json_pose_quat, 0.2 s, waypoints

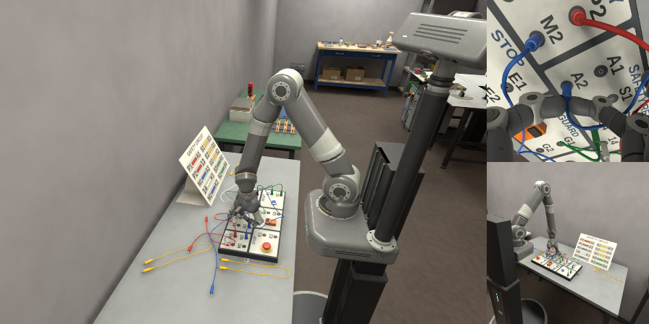R 388 -121 921, -7 -12 -99, 83 -56 1, 1, tips 0 -14 156, 30 96 176, 0 11 158, -30 101 174. Base. Camera 303 886 1844, 10 -85 -51, -99 -13 2
{"arm": {"position": [0.388, -0.121, 0.921], "rotation": [0.034, 0.881, 0.469, -0.059], "gripper": 0.001, "thumb": [0.000, -0.014, 0.156], "index": [0.030, 0.096, 0.176], "middle": [0.000, 0.011, 0.158], "ring": [-0.030, 0.101, 0.174]}, "base": [0.000, 0.000, 0.000]}

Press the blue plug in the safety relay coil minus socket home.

{"arm": {"position": [0.388, -0.121, 0.909], "rotation": [0.034, 0.880, 0.469, -0.060], "gripper": 0.000, "thumb": [0.000, 0.007, 0.143], "middle": [0.000, -0.023, 0.134], "ring": [-0.030, 0.100, 0.174]}}
